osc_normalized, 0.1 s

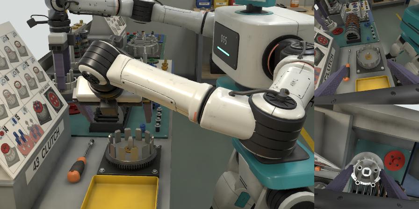R 608 -238 164, 0 0 -100, -13 -99 0, 84. L 450 157 195, -14 -70 -70, -98 20 0, 128. Base. Camera 484 970 549, -14 -92 -37, -99 15 0

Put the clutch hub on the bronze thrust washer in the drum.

[-0.102, 0.095, 0.001, 0.000, 0.000, 0.000, -0.15, 0.000, 0.000, 0.000, 0.000, 0.000, 0.000, -1.00, 0.000, 0.000, 0.000]
